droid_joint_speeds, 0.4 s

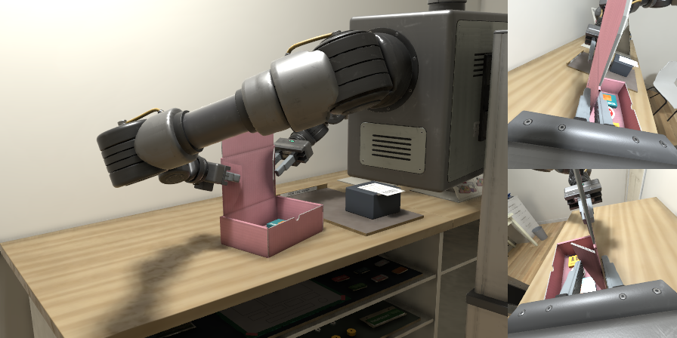R joints 80 39 -104 81 -20 42 -124, 586 -123 160, -4 90 -44, 100 5 0, 35. L joints 67 34 -83 85 -26 26 57, 584 30 168, 5 -94 -34, -100 -6 0, 9. Torso joints 787. Base. Camera -383 914 492, 69 -69 -23, -71 -70 -3

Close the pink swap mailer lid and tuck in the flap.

[0.05, 0.24, -0.09, -0.03, -0.05, 0.25, -0.16, 0.49, -0.04, 0.07, -0.02, 0.19, 0.10, -0.19, -0.19, 1.00, 0.000, 0.000, 0.000, 0.000]
